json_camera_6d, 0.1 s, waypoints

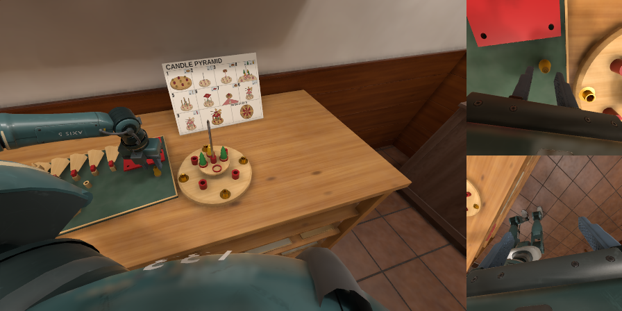R 402 -83 112, 0 70 72, 92 28 -27, 110. L -278 34 649, -1 57 82, 100 -2 3, 36. Base. Head 23 46. Camera 557, 0 -70 -72
{"right": {"position": [0.402, -0.083, 0.112], "rotation": [0.388, -0.662, 0.641, 0.922, 0.279, -0.270], "gripper": 0.110}, "left": {"position": [-0.278, 0.034, 0.649], "rotation": [-0.035, -0.823, 0.567, 0.999, -0.024, 0.026], "gripper": 0.036}, "base": [0.000, 0.000, 0.000], "head": [0.398, 0.801]}

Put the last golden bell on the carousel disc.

{"right": {"position": [0.401, -0.083, 0.113], "rotation": [0.388, -0.662, 0.642, 0.922, 0.279, -0.270], "gripper": 0.110}, "left": {"position": [-0.276, 0.047, 0.670], "rotation": [-0.026, -0.824, 0.566, 1.000, -0.018, 0.020], "gripper": 0.036}, "base": [0.000, 0.000, 0.000], "head": [0.396, 0.799]}
